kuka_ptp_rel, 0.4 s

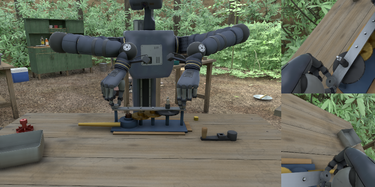R joints 100 47 -101 117 61 -99 114, 517 -233 96, 0 0 -100, 70 -72 0, 10, tips 16 29 124, 15 64 126, 7 44 74, -10 40 66, -22 39 60. L joints 104 28 -108 99 -103 47 -138, 572 21 95, 0 0 -100, -80 60 0, 9, tips 15 -30 124, 16 -65 125, 7 -44 72, -10 -40 64, -21 -40 57. Torso joints 588. Base. Camera 1305 -274 360, -95 17 -27, 18 98 -1

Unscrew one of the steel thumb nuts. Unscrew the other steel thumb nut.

R: PTP_REL {A1 -0.76, A2 13.96, A3 1.04, A4 3.99, A5 -0.76, A6 28.67, A7 -44.82}
R: GRIP(0.0)
R: SET_thumb({thumb_x 0.3, thumb_y 9.0, thumb_z -3.0})
R: SET_index({index_x 1.5, index_y -9.4, index_z -3.3})
R: SET_middle({middle_x 0.1, middle_y 0.1, middle_z -4.2})
R: SET_ring({ring_x 0.1, ring_y 0.0, ring_z -4.0})
R: SET_little({little_x 0.9, little_y 0.3, little_z -3.2})
L: PTP_REL {A1 0.57, A2 -10.50, A3 0.35, A4 -1.12, A5 -9.10, A6 27.62, A7 48.77}
L: GRIP(0.0)
L: SET_thumb({thumb_x 0.7, thumb_y 3.1, thumb_z 1.0})
L: SET_index({index_x -0.5, index_y -3.0, index_z 0.3})
L: SET_middle({middle_x 0.1, middle_y -0.1, middle_z -2.8})
L: SET_ring({ring_x 0.1, ring_y 0.1, ring_z -3.3})
L: SET_little({little_x 0.9, little_y -1.1, little_z -1.6})
